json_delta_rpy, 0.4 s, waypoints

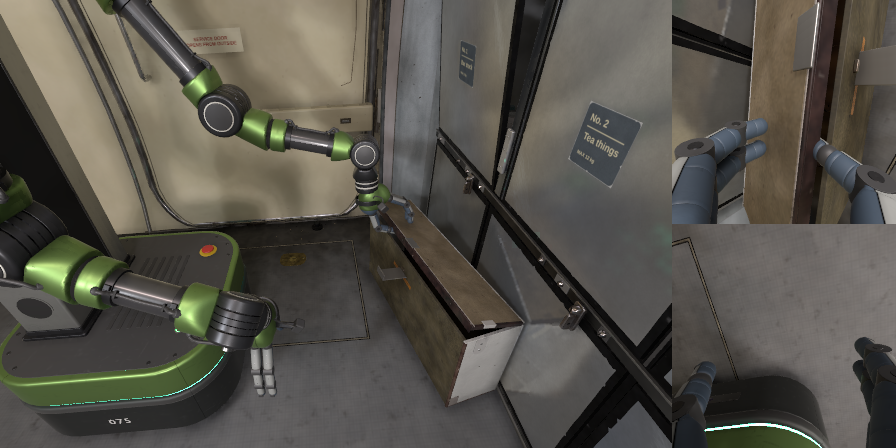R 360 -200 229, 5 4 -100, -11 -99 -5, 126, tips 0 -75 146, 12 74 147, -12 74 147. L 699 124 312, 68 -5 -73, -73 -17 -66, 32, tips 0 26 146, 12 -24 147, -12 -24 146. Camera 491 -631 872, 3 81 -59, 100 -7 -4

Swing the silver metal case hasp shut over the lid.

{"right": {"position": {"x": 0.0, "y": 0.0, "z": -0.1}, "rotation": {"roll": 0.0, "pitch": -0.1, "yaw": 0.0}}, "left": {"position": {"x": -23.6, "y": -6.0, "z": -19.2}, "rotation": {"roll": 2.1, "pitch": -4.5, "yaw": 0.6}, "grip": 0.25, "thumb": {"thumb_x": 0.0, "thumb_y": -0.3, "thumb_z": -0.6}, "index": {"index_x": 0.0, "index_y": -0.8, "index_z": 0.0}, "middle": {"middle_x": 0.0, "middle_y": -0.4, "middle_z": 0.5}}}
